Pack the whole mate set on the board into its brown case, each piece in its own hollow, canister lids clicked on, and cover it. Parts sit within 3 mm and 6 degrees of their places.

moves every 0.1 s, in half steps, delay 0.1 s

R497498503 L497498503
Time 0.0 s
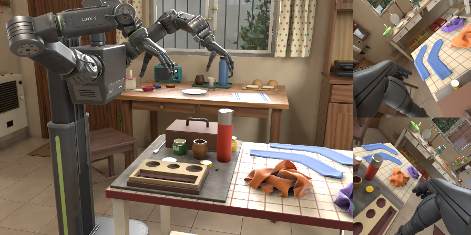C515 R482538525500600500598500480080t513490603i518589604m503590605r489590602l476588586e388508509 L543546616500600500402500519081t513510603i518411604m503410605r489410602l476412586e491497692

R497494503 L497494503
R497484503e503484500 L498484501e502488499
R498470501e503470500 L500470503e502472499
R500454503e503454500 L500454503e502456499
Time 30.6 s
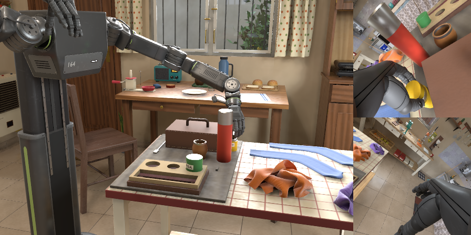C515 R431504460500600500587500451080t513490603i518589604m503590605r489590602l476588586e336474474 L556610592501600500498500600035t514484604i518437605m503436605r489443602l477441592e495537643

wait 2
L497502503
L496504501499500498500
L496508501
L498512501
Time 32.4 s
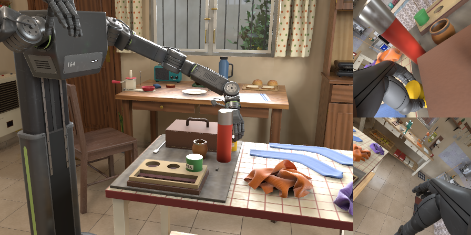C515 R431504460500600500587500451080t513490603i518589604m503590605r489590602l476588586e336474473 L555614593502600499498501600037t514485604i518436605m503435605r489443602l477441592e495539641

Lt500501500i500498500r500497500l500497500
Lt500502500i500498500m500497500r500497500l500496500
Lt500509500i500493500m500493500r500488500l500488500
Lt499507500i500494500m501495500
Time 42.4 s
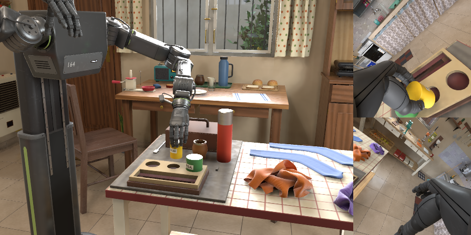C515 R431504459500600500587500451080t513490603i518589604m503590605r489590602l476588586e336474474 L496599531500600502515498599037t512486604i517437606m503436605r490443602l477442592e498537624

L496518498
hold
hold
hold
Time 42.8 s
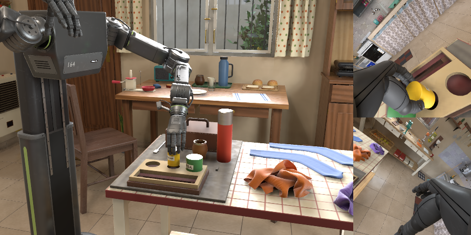C515 R431504460500600500587500451080t513490603i518589604m503590605r489590602l476588586e336474474 L495603530500600501515499599037t512486604i517437606m503436605r490443602l477442592e498539624

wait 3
L499498506
L499500506500502500500
hold
hold
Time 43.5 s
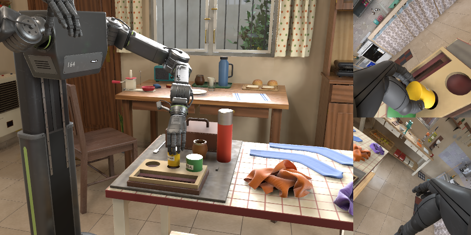C515 R431504460500600500587500451080t513490603i518589604m503590605r489590602l476588586e336474474 L495603530500600501515499599037t512486604i517437606m503436605r490443602l477442592e497539624

L498498501
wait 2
L498500504497500500500
L497506505
L497514505
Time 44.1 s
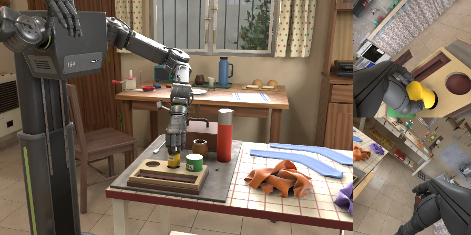C515 R431504459500600500587500451080t513490603i518589604m503590605r489590602l476588586e336474474 L495603530500600501516499599037t512486604i517437606m503436605r490443602l477442592e497539624

L497520503498500501500
L498524501
L498526501
hold
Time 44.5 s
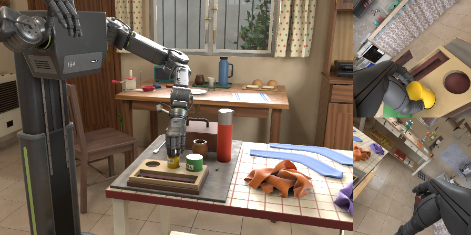C515 R431504460500600500587500451080t513490603i518589604m503590605r489590602l476588586e336474474 L495607530500600500516500599037t512486604i517437606m503436605r490443602l477442592e496541624

hold
hold
L498500504
hold
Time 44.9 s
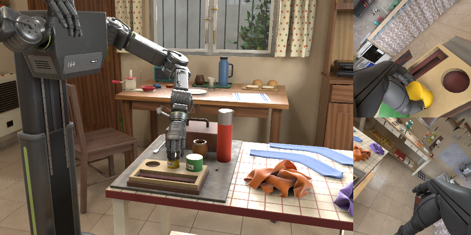C515 R431504460500600500587500451080t513490603i518589604m503590605r489590602l476588586e336474474 L495609530500600500516500599037t512486604i517437606m503436605r490443602l477442592e496542623

L500500503
Lt500494500i500504500m500503500
Lt500501500i500501500m500501500
Li500499500m500499500r500499500l500499500
Lt500501500i500498500m500498500r500498500l500498500
Lt500501500i500497500m500497500r500497500l500497500
Lt500502500i500497500m500497500r500496500l500496500
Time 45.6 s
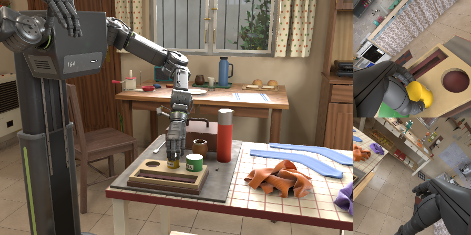C515 R431504460500600500587500451080t513490603i518589604m503590605r489590602l476588586e336474473 L495609530500600500516500599041t512488604i517435606m503434606r490441602l477440592e496542623

Lt500508500i500492500m500492500r500488500l500487500
Lt500512500i500487500m500488500r500483500l500482498
Lt500514500i500486500m500486500r500484500l500482497
Lr500487500
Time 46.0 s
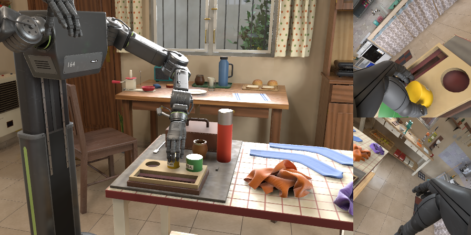C515 R431504460500600500587500451080t513490603i518589604m503590605r489590602l476588586e336474474 L495609530500600500516500599065t512500605i517421606m503422606r490424603l477422590e496542624

hold
hold
L501488504
L504468507
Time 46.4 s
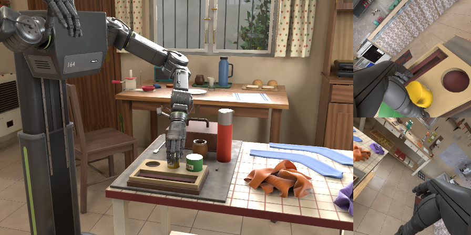C515 R431504460500600500587500451080t513490603i518589604m503590605r489590602l476588586e336474474 L495608530500600500516500599075t512505604i518417606m503417606r490417603l477417589e496542624

L516450526
L533444553
L553450583
L568466608e502460591
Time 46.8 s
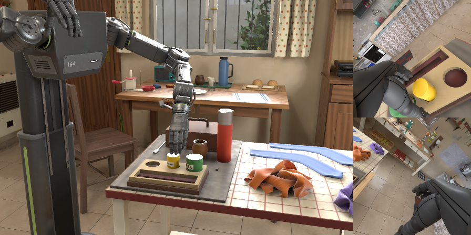C515 R431504459500600500587500451080t513490603i518589604m503590605r489590602l476588586e336474474 L499600537500600500516500599075t512505604i518417606m503417606r490417603l477417589e498537632

L576486621e493466596
L581504627e487474588
L578512623
L573514611
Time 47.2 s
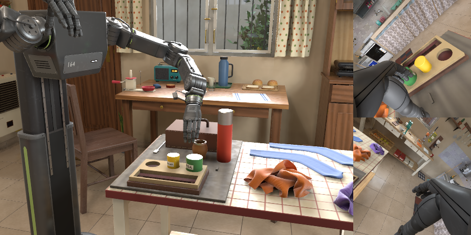C515 R431504460500600500587500451080t513490603i518589604m503590605r489590602l476588586e336474473 L512599558500600500516501599075t512505604i518417606m503417606r490417603l477417589e496532647

L557518588
L538526559
L518528532
L507518512
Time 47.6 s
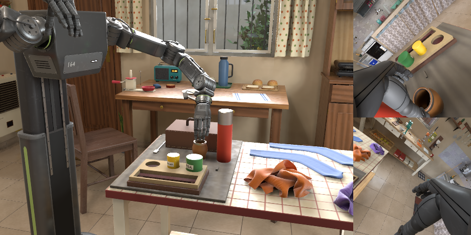C515 R431504460500600500587500451080t513490603i518589604m503590605r489590602l476588586e336474473 L520603570500600500516501599075t512505604i518417606m503417606r490417603l477417589e493532653

hold
hold
hold
L498514501
L498532501
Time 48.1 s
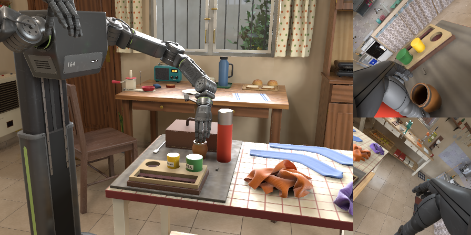C515 R431504460500600500587500451080t513490603i518589604m503590605r489590602l476588586e336474473 L520604571500600500516500599075t512505604i518417606m503417606r490417603l477417589e493533653

L498548501
L498554501
L497550503
L497542503
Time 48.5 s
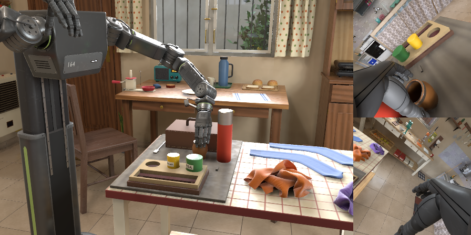C515 R431504460500600500587500451080t513490603i518589604m503590605r489590602l476588586e336474473 L521612571500600500516500599075t512505604i518417606m503417606r490417603l477417589e492538650

L498524501
L498512501
hold
hold
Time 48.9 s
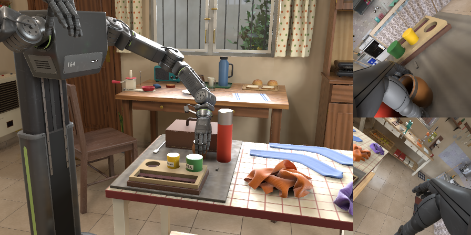C515 R431504460500600500587500451080t513490603i518589604m503590605r489590602l476588586e336474473 L520617571500600500516500599075t512505604i518417606m503417606r490417603l477417589e492539649

hold
hold
hold
L497498500
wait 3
Lt501497500i500501500m500502500r500501500
Lt501491500i500507500m500508500r500507500l500504502
Lt500488500i500510500m500511500r500511500l500507503
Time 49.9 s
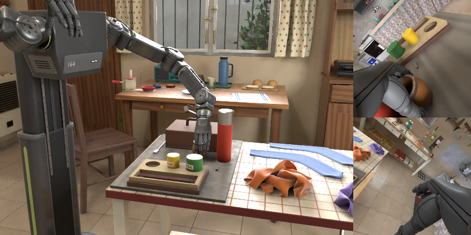C515 R431504460500600500587500451080t513490603i518589604m503590605r489590602l476588586e336474473 L520617570500600500516500599074t512504604i517418606m503418606r490417603l477417589e492539649

Lt500494500i500509500m500510500r500510500l500508503
Lt500496500i500502500m500505500r500504500l500504501
Lt500501500i500502500m501500500r500502500l500504500
Lt500492500m500502499r500503500l500505500
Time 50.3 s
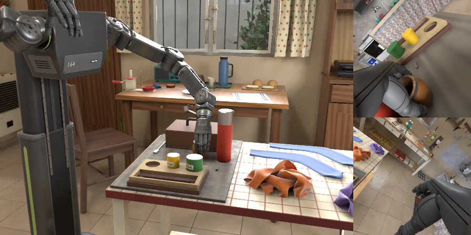C515 R431504460500600500587500451080t513490603i518589604m503590605r489590602l476588586e336474473 L520617570500600500516500599055t513495605i517427606m503428606r490428603l477426592e492539649

Lt501476497i500510499m500506498l500504500
Lt503463492i500517498m500511498
Lt503464491i500519497m501512498
L498496501t502469493m501514498r500503500l500502500
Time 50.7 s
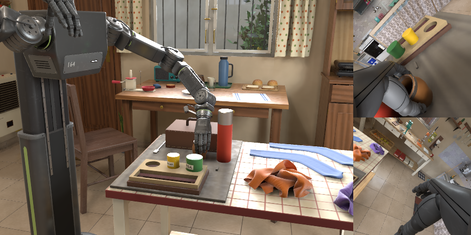C515 R431504460500600500587500451080t513490603i518589604m503590605r489590602l476588586e336474473 L520617570500600500516500599051t513490605i518428606m503427605r490431603l477430592e492539649

L496482498t501477496i499514499m500511499
L488468492t500483497i499510499m500509499r500503499l500502500
L467460475t500488499i499507500m500507500e511474504
L440458459t500491499i499505500m501506500r500501500
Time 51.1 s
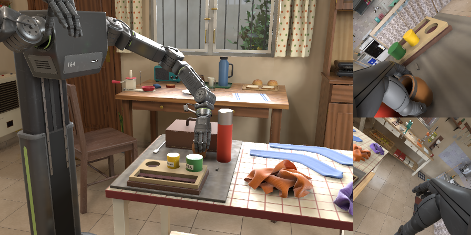C515 R431504460500600500587500451080t513490603i518589604m503590605r489590602l476588586e336474473 L519614569500600500516500599051t513492605i518428605m503427605r489433602l477432592e492537650

L413454445t500493500i500504500m501505500
L393452435500502500500t500494500i500503500r500499500
L379454434t500492500i500505500m500506499
L373460434498500501500t500486499i499507500m500506499r500502500
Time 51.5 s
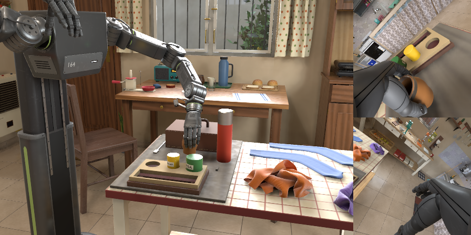C515 R431504460500600500587500451080t513490603i518589604m503590605r489590602l476588586e336474474 L505606560500600500516500599053t513494605i518428605m504428606r489433602l477433592e495534648

L376474428t501481498i499509500m500507499r500502500
L383486420498498501500r500502500
L402496415m500507499r500502500
L424504417t500483498i500508499
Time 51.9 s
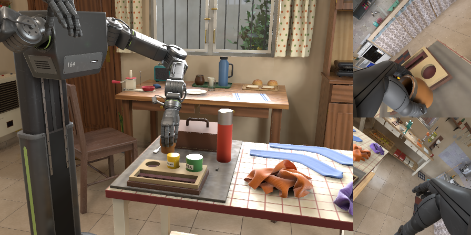C515 R431504460500600500587500451080t513490603i518589604m503590605r489590602l476588586e336474474 L485602547500600500516500599052t513493605i518429606m503428606r489433602l477433592e495540639

L451518437t500484498
L472528463t500485498i500507499
L487524485t500486499i499506500m501506499
Lt500488499i499505500
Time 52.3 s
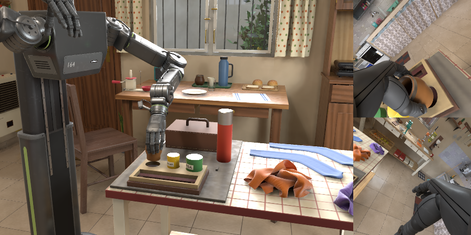C515 R431504459500600500587500451080t513490603i518589604m503590605r489590602l476588586e336474474 L477606536500600500516500599052t513493604i518429605m503428606r489434602l477433592e494545630

Lt500490499i500504500m500505499
Lt500490500
hold
hold
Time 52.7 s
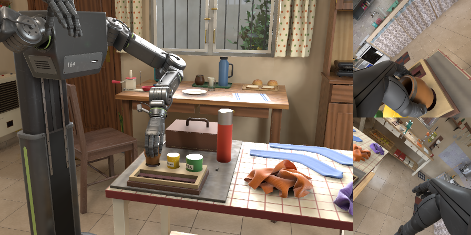C515 R431504460500600500587500451080t513490603i518589604m503590605r489590602l476588586e336474474 L476607536500600500516500599052t513493604i518429605m503428605r489434602l477433592e494545630

Lt500488499i499505500
Lt500485499i499507500m501506500
L499500506t500483498m501506499
Lt500484498
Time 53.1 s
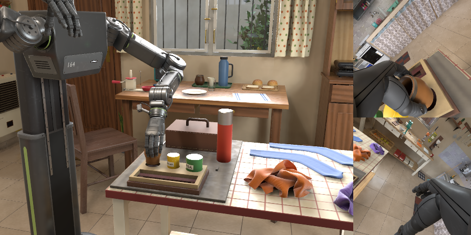C515 R431504460500600500587500451080t513490603i518589604m503590605r489590602l476588586e336474474 L476607536500600500516500599052t513493605i517429606m503428606r489434602l477433592e494545630

Lt500485499
Lt500486499r501502499
Lt500487499i500506500
hold
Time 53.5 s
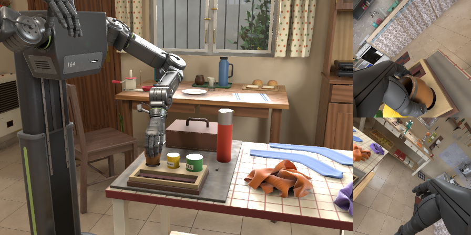C515 R431504460500600500587500451080t513490603i518589604m503590605r489590602l476588586e336474474 L476607536500600500516500599052t513493605i517429606m503428605r490434602l477433592e494545630

Lr500501500
L498500501
L498502501
L498508501
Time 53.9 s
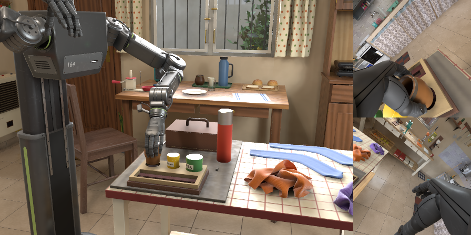C515 R431504460500600500587500451080t513490603i518589604m503590605r489590602l476588586e336474474 L476607536500600500516500599052t513493605i518429606m503428605r490434602l477433592e494546630

L498516501
L498522501
L500526503
L500522503
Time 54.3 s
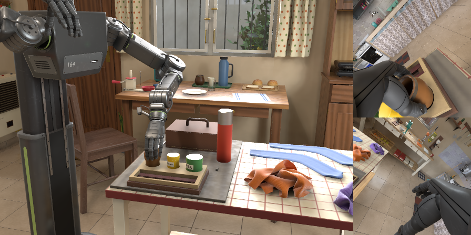C515 R431504460500600500587500451080t513490603i518589604m503590605r489590602l476588586e336474474 L476610536500600500516500599052t513493605i518429606m503428605r489434602l477433592e493547630

L500514503
hold
hold
hold
Lt500493500i500503500m500503500r500501500
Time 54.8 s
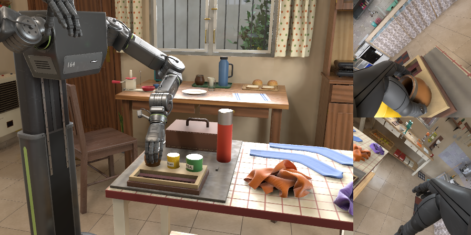C515 R431504459500600500587500451080t513490603i518589604m503590605r489590602l476588586e336474474 L476612536500600500516500599055t513495604i518428606m503427605r489433602l477432592e492548629

Lt501500500i500501500m500501500r500501500
Lt500501500i500499500m500499500r500499500l500499500
Lt500501500i500498500m500498500r500498500l500498500
Lt500502500i500497500m500497500r500497500l500497500
Lt500502500i500497500m500497500r500496500l500496500
Lt500508500i500492500m500492500r500487500l500491499
Lr500487500l501490498
hold
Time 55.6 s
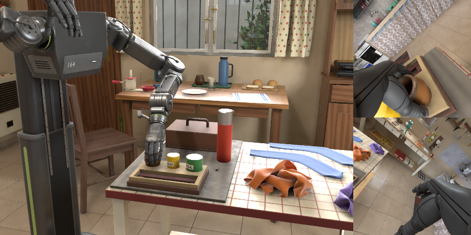C515 R431504460500600500587500451080t513490603i518589604m503590605r489590602l476588586e336474474 L476612536500600500516500599069t513502605i518420606m503419606r489421602l476422591e492548629

Lm500499500l500496498
L498488501
L500468503
L500450503
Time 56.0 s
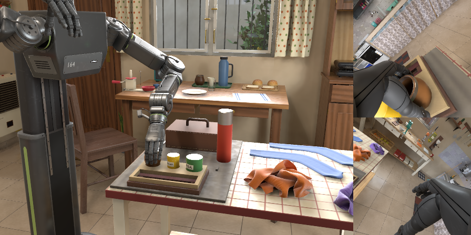C515 R431504460500600500587500451080t513490603i518589604m503590605r489590602l476588586e336474474 L476611536500600500516500599072t513504604i518419606m503418605r489418602l477421590e493547629

L500436503e517468502
L498444501
L498464501
hold
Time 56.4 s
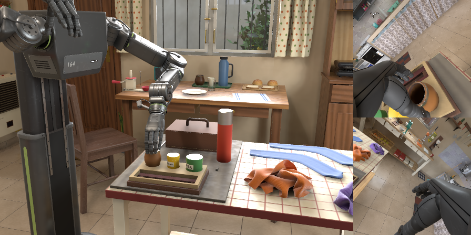C515 R431504460500600500587500451080t513490603i518589604m503590605r489590602l476588586e336474473 L476602536500600500516500599072t513504604i518419606m503418605r489418602l477421590e495544630

hold
L500498503
hold
L498496504t499497500i500501500m500502500r500503500l500504502
L492488506500506500500t499491500i500507500m500508500r500509500l500509502
L483478514500514500500t500488500i500511500m500511500r500512500l500512501
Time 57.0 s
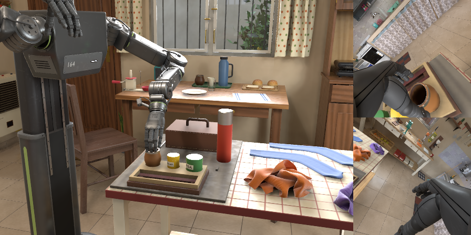C515 R431504460500600500587500451080t513490603i518589604m503590605r489590602l476588586e336474473 L476601536500600500516500599070t513502605i518420606m503420606r489420602l477423591e495542631

L459476531500530500500t500489500i500510500m500512500r500512500l500512500
L438482554500544500500t500489500i500510500m500512500r500512500l500508500
L426486571500558500500t500489500i500511500m500511500r500510500
L431488583500566500500i500505500m500506500r500505500
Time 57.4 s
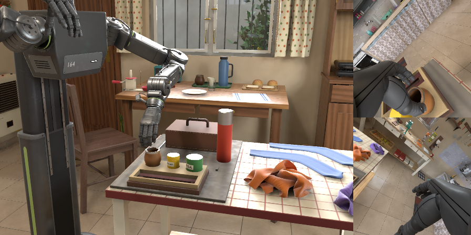C515 R431504459500600500587500451080t513490603i518589604m503590605r489590602l476588586e336474473 L469598541500600500534500594041t513488605i518433606m503435606r489435602l477437592e496539634

L446490586501570502500t500497500i500505500m500504500r500503500
L463494585501570502500i500504499
L482498579501570502500t500492498i499508498m500504499
L498502577501570502500t500498500i500501500m500500499
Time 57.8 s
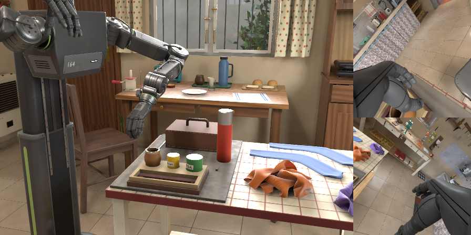C515 R431504460500600500587500451080t513490603i518589604m503590605r489590602l476588586e336474473 L460596555501600500568500574029t513482605i518441605m503440606r489440602l477438592e497534640

L513508575501572502500m500499500
L524514573501572502500
L534522573501572502500i500499500
L543530571501570502500t500501500e503492503
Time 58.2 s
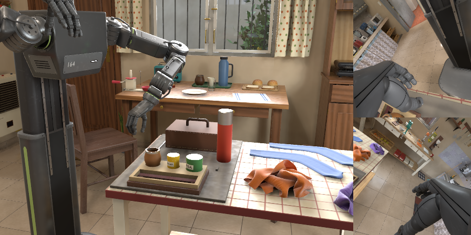C515 R431504460500600500587500451080t513490603i518589604m503590605r489590602l476588586e336474473 L462598567500600500592500540027t513480605i518441606m503440605r489440602l477438592e497532644

L553542571501570502500
L557552570500570500500
L558562564500568500500e507500476
L553568558502564499500e511494463
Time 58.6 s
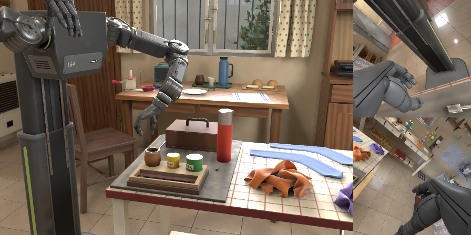C515 R431504460500600500587500451080t513490603i518589604m503590605r489590602l476588586e336474474 L471605579500600499600500500028t512481605i518441605m503440605r489440602l477438592e497532643

L539564541502548499500e513492456
L523556525502532499500e507504461
L510536512502516499500e502508475
L502518506e500506487
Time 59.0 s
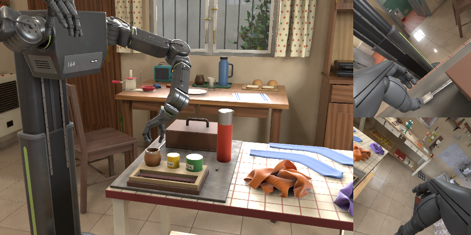C515 R431504460500600500587500451080t513490603i518589604m503590605r489590602l476588586e336474473 L477616585499600500596501473028t512481605i518441605m503440605r489440602l477438592e499531637

Le501500494
hold
hold
hold
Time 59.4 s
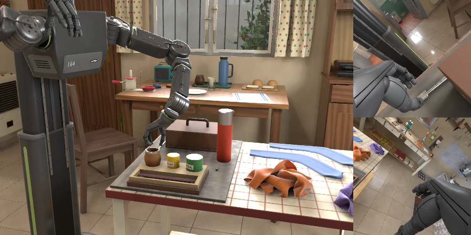C515 R431504460500600500587500451080t513490603i518589604m503590605r489590602l476588586e336474473 L477617586500600500596500472028t512481605i518441605m503440605r489440602l477438592e499531636

hold
hold
L498500501
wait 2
L500516500
L500532500
L500542500
L498538501
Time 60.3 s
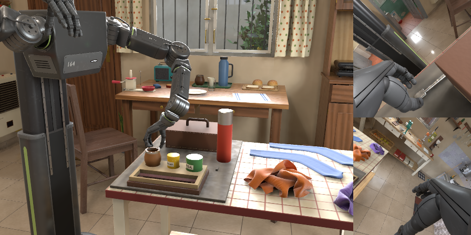C515 R431504460500600500587500451080t513490603i518589604m503590605r489590602l476588586e336474473 L477620585500600500596500472028t512481605i518441605m503440605r489440602l477438592e499533635

L498524501
hold
hold
hold
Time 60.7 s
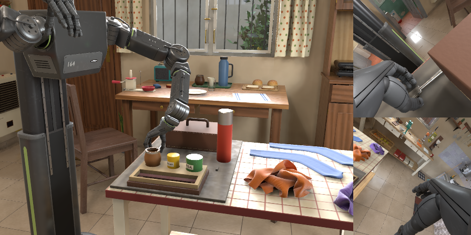C515 R431504460500600500587500451080t513490603i518589604m503590605r489590602l476588586e336474473 L477624585500600500596500472028t513481605i518441605m503440605r489440602l477438592e498536634

hold
Lt500497500i500503500m500503500r500503500l500502500
Lt500495500i500505500m500505500r500505500l500504500
Lm500505500r500505500
Lt500494500i500505500m500505500r500505500l500504500
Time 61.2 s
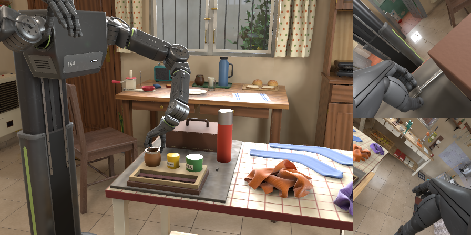C515 R431504460500600500587500451080t513490603i518589604m503590605r489590602l476588586e336474473 L478624585500600500596500472023t513480605i518444605m503444605r489444602l477441592e498536634

L497504503t500494500i500505500m500505500r500505500l500505500
Lt500493500i500505500m500505500r500505500l500505500
Lt500492499i500506500m500505500r500505500l500506500
Lt500490499i500506500m500505500r500505500l500506500
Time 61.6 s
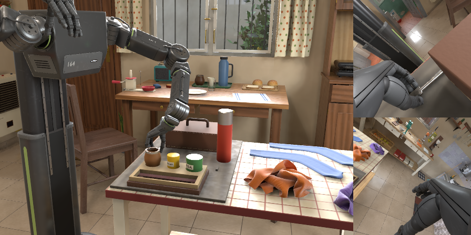C515 R431504460500600500587500451080t513490603i518589604m503590605r489590602l476588586e336474473 L478624585501600500596499472016t513479606i518450606m503450605r489450602l477447592e498535634

Lt500492499i500506500m500505500r500505500l500506500
Lt500493498i500503499m500501499r500506500l500507500
Lt500486496i499505497m500502498
Lt501480494i499507497m500503498
